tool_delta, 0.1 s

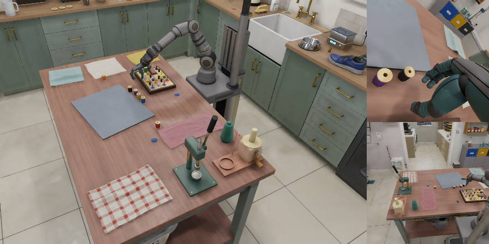R -263 997 1590, 1 100 1, -100 1 10, 36, tips 13 15 104, 20 64 105, 6 64 105. Base. Camera 1084, 2 65 76, 100 -4 0

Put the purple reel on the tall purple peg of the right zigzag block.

R551503512499500496501t500500500i500499500m500500500 B500500500
